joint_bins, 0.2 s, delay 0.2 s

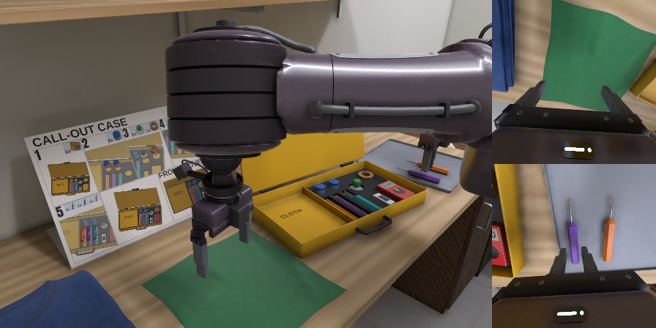R joints 83 102 -114 104 -60 -6 96, 276 -521 831, 0 0 -100, -11 -99 0, 29. L joints 97 52 -113 105 -72 0 142, 453 244 906, 0 0 -100, 0 -100 0, 110. Torso joints 762. Base. Camera 80 684 1365, 53 -72 -44, -80 -59 0

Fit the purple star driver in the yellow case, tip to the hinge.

126 126 126 126 133 128 128 66 128 128 128 128 128 128 128 255 128 128 128 128
